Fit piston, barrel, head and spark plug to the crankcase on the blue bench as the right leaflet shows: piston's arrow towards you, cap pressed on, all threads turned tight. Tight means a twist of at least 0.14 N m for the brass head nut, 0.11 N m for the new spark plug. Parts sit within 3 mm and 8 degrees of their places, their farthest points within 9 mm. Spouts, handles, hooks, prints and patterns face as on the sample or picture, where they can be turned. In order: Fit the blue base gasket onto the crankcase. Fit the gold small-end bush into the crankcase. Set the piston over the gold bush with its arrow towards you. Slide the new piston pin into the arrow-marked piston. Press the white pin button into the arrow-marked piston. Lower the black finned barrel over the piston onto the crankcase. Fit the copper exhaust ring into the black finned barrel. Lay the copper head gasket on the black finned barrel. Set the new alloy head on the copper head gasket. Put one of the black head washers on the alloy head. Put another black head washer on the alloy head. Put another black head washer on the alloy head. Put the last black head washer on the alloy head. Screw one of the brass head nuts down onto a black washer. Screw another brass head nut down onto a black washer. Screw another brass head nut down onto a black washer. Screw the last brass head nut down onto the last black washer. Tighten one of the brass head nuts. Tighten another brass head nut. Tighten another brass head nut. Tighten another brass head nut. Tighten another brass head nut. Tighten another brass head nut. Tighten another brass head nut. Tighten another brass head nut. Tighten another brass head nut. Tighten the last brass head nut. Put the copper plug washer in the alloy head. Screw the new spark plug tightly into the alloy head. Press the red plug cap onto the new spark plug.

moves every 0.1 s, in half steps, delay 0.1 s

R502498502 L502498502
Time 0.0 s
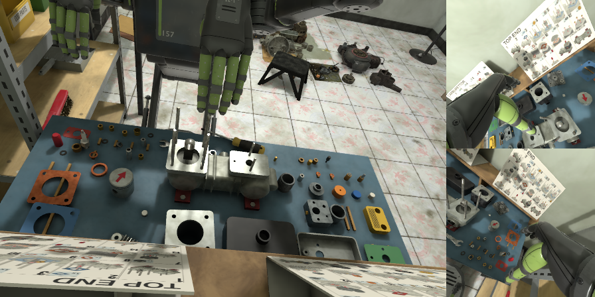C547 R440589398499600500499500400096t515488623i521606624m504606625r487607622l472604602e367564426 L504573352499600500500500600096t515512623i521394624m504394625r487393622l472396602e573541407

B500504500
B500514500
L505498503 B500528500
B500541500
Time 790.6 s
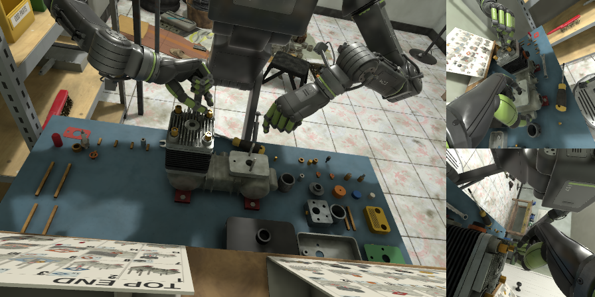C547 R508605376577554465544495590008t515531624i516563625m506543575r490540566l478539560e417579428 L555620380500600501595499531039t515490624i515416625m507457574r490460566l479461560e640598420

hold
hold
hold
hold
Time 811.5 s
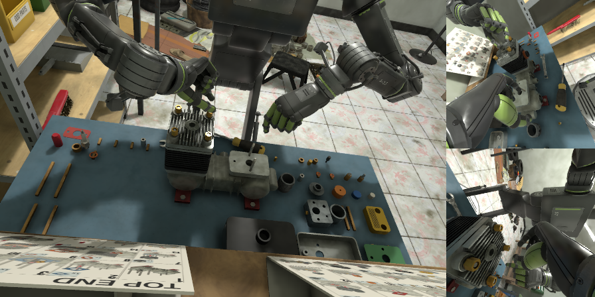C547 R508601375572569510491495600010t515529625i515564625m506544574r490540566l478539559e434573404 L555620380500600501595499531039t515490624i515416625m507457574r490460566l479461560e640598420

Rt500499500i499501500
R488500492499506496500
R474502481498514492500i500501500
R457504468500524488500
R447504459499532484500
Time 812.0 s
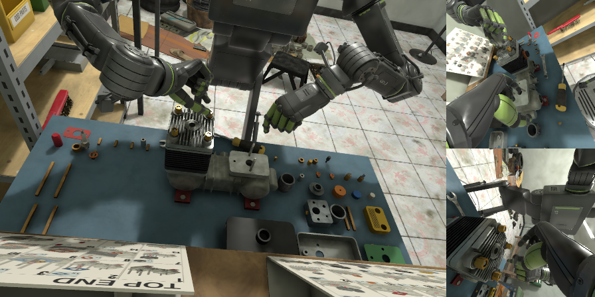C547 R503601370576565502501495600011t514528625i515565625m506544574r490540566l478539559e431574407 L556620380500600501595500531039t515490624i515416625m507457574r490460566l479461560e640598420

R444508456497532482500
R449510459497530484500
R459510467498526488500e483502520
R471510475498520492500
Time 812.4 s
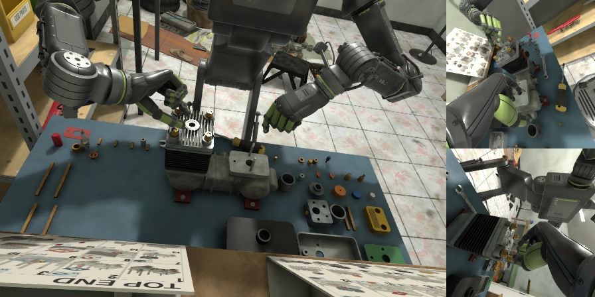C547 R492603360582556483523495597011t514528625i515565625m506544574r490540566l478539559e426575413 L555620380500600501595499531039t515490624i515416625m507457574r490460566l479461560e640598420

R485506487499512494500
R495502497
hold
hold
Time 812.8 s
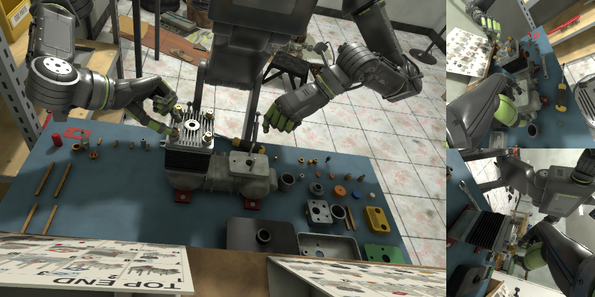C547 R490604358582553479528495596011t514528625i515565625m506544574r490540566l478539559e425576414 L555620380500600501595499531039t515490624i515416625m507457574r490460566l479461560e640598420

hold
hold
R503496504
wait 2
R502498502
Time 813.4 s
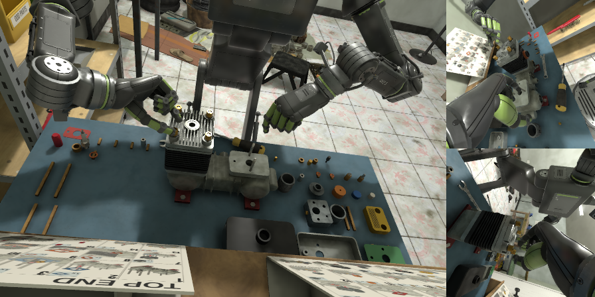C547 R491604358582553479528495596011t514528625i515565625m506544574r490540566l478539559e425576414 L555620380500600501595499531039t515490624i515416625m507457574r490460566l479461560e640598420

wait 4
R500506502
R500514502
R502518502
R503518504
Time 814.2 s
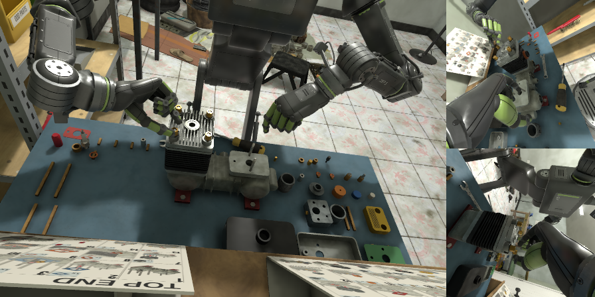C547 R490606358582553479528495596011t514528625i515565625m506544574r490540566l478539559e425576414 L555620380500600501595499531039t515490624i515416625m507457574r490460566l479461560e640598420

R503510504
hold
R500498502
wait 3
Rt501506500i500497501
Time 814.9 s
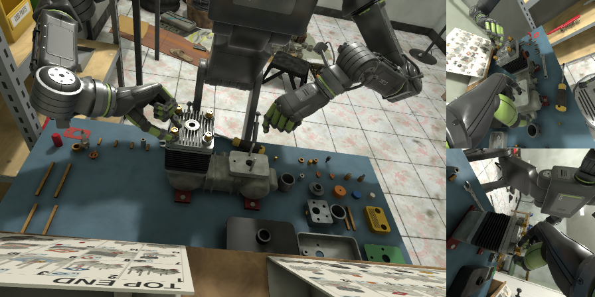C547 R491609358582553479528495596011t514528625i515565625m506544574r490540566l478539559e426578414 L555620380500600501595499531039t515490624i515416625m507457574r490460566l479461560e640598420

hold
R500498502t500506500i500495500
Rt500505500i501493500
Rt500500499i501493500
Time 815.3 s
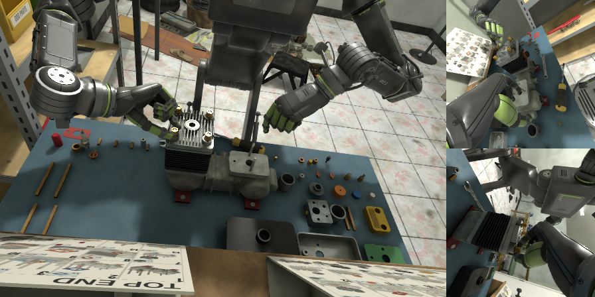C547 R490609358582553479528495596003t515534625i516560626m506543574r490540566l478539559e426578414 L555620380500600501595499531039t515490624i515416625m507457574r490460566l479461560e640598420

Rt500502499i500497499
Rt503526489i504476488m500500499r500501499l501500499
R502498502500502502500t507546473i510458471m500500497r500500497l501500497
R500498502t511555457i513450454r500500497
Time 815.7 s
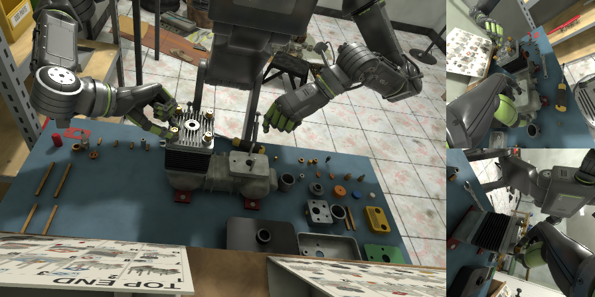C547 R491609358582553479528495596000t515536624i517557625m506543573r490540565l479539559e426578414 L555620380500600501595499531039t515490624i515416625m507457574r490460566l479461560e640598420

Rt510554458i512450455m500500497r500500497l501500497
Rm500500497r500500497
R502496508500500500500t510549462i514447455m500500497r500500497l500500498
R503494514500516500500t510547463i514445454m500500497r500500497l500500498
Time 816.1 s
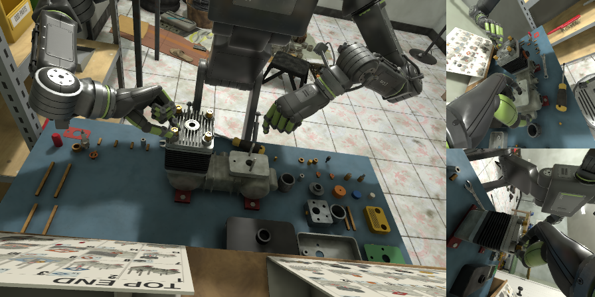C547 R490609357581554478530495595000t515542622i516562625m507544569r490540561l479539555e426578414 L555620380500600501595499531039t515490624i515416625m507457574r490460566l479461560e640598420

R502494518500532500500e467510549
R502494518500538498500m500500497r500501498l500501498
R502494518500536498500
R501494516500522500500t512548462i514446456m500500497r500501498
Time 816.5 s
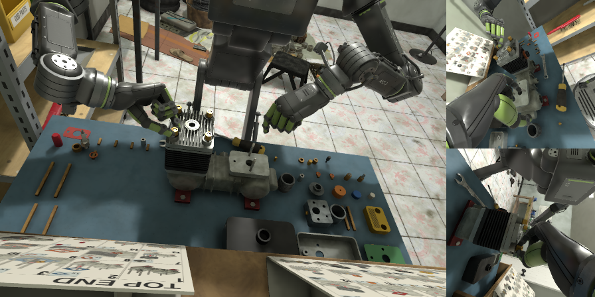C547 R490609358573554458553494585000t513540623i516560624m507544565r490540558l479540552e418579425 L555620380500600501595499531039t515490624i515416625m507457574r490460566l479461560e640598420

R500494512500508500500
Rt513549461i514447457m500501498r500501499l500501499
hold
R500494510498502500500
R502494512498508500500r499501499
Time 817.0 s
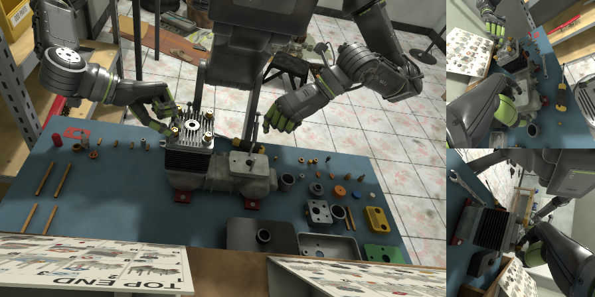C547 R490609358571554455556494583000t513540623i516560624m507545563r490541557l478541551e417578427 L555620380500600501595499531039t515490624i515416625m507457574r490460566l479461560e640598420

R504494511500514500500
R504494509500510500500
hold
hold
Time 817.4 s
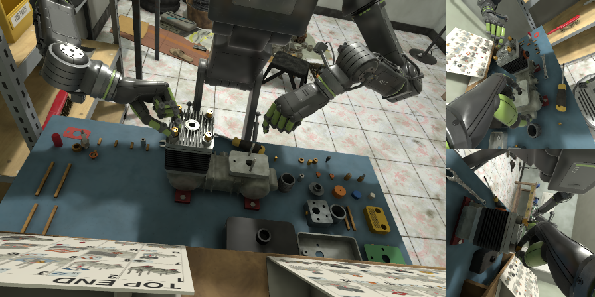C547 R491609358568554451561495579000t512539623i516560623m507545563r490542556l478541551e416578429 L555620380500600501595499531039t515490624i515416625m507457574r490460566l479461560e640598420

Rt511542473i510456473r500501500
Rt504516494i503483494
Rt500499500i500501500r500499500
Rt500501499i499504500r500499500
hold
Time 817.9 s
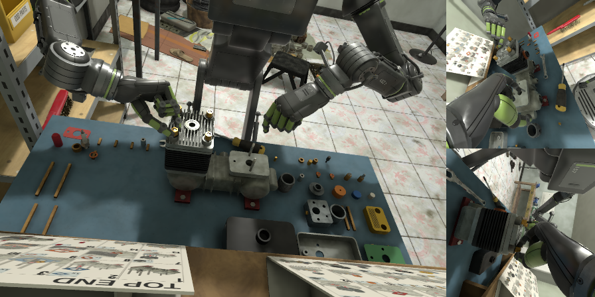C547 R491609358568554450562495579003t512534624i516560623m507545563r490542556l478541551e415578429 L555620381500600501595499531039t515490624i515416625m507457574r490460566l479461560e640598420

Rt500503499
Rt502500501i499502502m500499511r500499509l501498508
Rt503499501r500499510
Ri500500501m499500509
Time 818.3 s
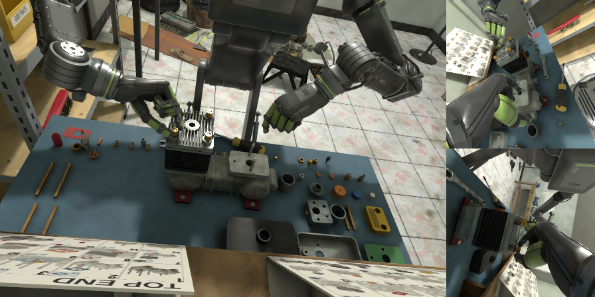C547 R491609359568554450562495579005t513533625i515564625m507543571r490540564l479539557e415578429 L555620380500600501595499531039t515490624i515416625m507457574r490460566l479461560e640598420

Rt502497500m499500502r500500502
R502498502500498500500i500499500m500500501l500500501
R502496500503486506500
R499494496508472511500
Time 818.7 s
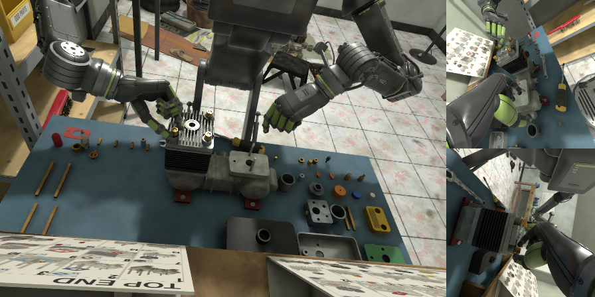C547 R491609359569554452560495580008t515531625i515563625m506543574r490540566l479539559e415578429 L555620380500600501595499531039t515490624i515416625m507457574r490460566l479461560e640598420

R501494496509466515500
R501494496509466517500t500501500
R501494496507466517500
R502494498505466515500
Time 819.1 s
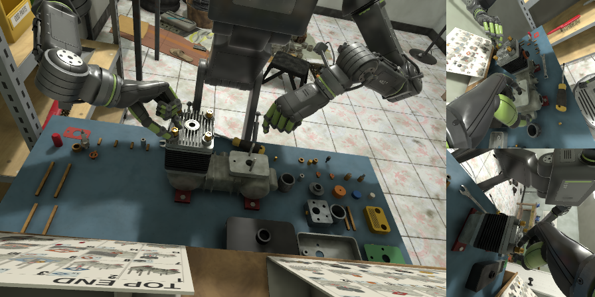C547 R490608358572566476536495593007t515531625i515563625m507543574r490540566l479539560e425577415 L555620380500600501595499531039t515490624i515416625m507457574r490460566l479461560e640598420

R502496500504480509500
R500496502501494504500
hold
R501498504500500500500
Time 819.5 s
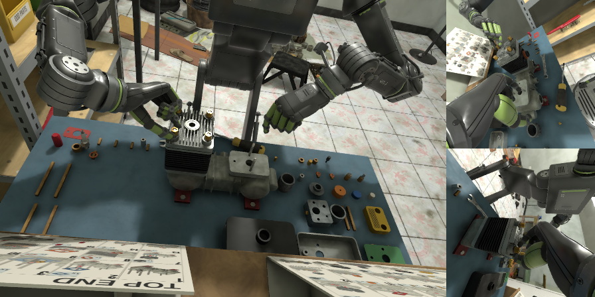C547 R490608358571569484527495596007t515531625i515563625m507543574r490540566l479539560e428576411 L555620380500600501595499531039t515490624i515416625m507457574r490460566l479461560e640598420

Rt500506500i501495500
R502500502
R504502499t500506500i501495500
Rt500503499i500499500
